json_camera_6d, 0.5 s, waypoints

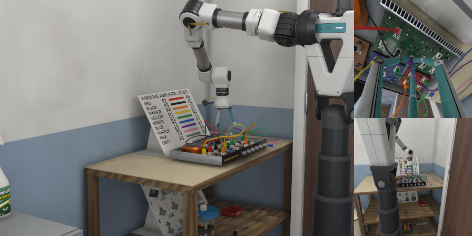R 214 94 2410, 4 98 20, 54 -19 82, 4, tips 0 -17 198, 3 1 198, -5 2 198. Base. Camera 1345, 0 -99 -15
{"arm": {"position": [0.214, 0.094, 2.410], "rotation": [-0.838, -0.077, 0.540, 0.544, -0.194, 0.816], "gripper": 0.004, "thumb": [0.000, -0.017, 0.198], "index": [0.003, 0.001, 0.198], "middle": [-0.005, 0.002, 0.198]}, "base": [0.000, 0.000, 0.000]}

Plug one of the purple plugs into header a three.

{"arm": {"position": [0.216, 0.093, 2.411], "rotation": [-0.838, -0.081, 0.540, 0.544, -0.194, 0.816], "gripper": 0.040, "thumb": [0.000, 0.011, 0.187], "index": [-0.030, -0.017, 0.178], "middle": [0.030, -0.018, 0.178]}, "base": [0.000, 0.000, 0.000]}
